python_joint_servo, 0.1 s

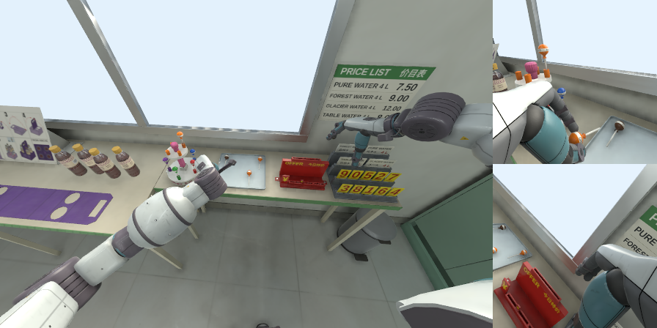R joints 61 95 -51 127 -117 44 -143, 569 -438 265, 10 1 -99, 98 15 10, 119, tips 21 -14 152, 30 130 154, 6 130 155. L joints 50 31 -57 115 -11 -87 107, 703 60 89, 47 -24 -85, -72 -66 -22, 10, tips 22 -37 153, 23 -79 155, 9 -55 80. Torso joints 509. Base. Camera 173 -12 678, 67 -10 -74, -15 -99 0
right.servo_j([1.071, 1.661, -0.890, 2.221, -2.039, 0.764, -2.487])
right.gripper.move(0.119)
right.move_thumb(0.021, -0.014, 0.152)
right.move_index(0.030, 0.130, 0.154)
right.move_middle(0.006, 0.130, 0.155)
left.servo_j([0.880, 0.540, -0.999, 2.004, -0.191, -1.518, 1.876])
left.gripper.move(0.010)
left.move_thumb(0.022, -0.037, 0.153)
left.move_index(0.023, -0.079, 0.155)
left.move_middle(0.009, -0.055, 0.080)
torso.move(0.509)
base.move(0.000, 0.000, 0.000)

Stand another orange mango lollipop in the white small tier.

right.servo_j([1.072, 1.663, -0.889, 2.221, -2.037, 0.762, -2.488])
left.servo_j([1.054, 0.571, -0.992, 1.982, 0.063, -1.579, 1.583])
left.gripper.move(0.000)
left.move_thumb(0.023, -0.041, 0.152)
left.move_index(0.024, -0.075, 0.153)
left.move_middle(0.009, -0.055, 0.081)
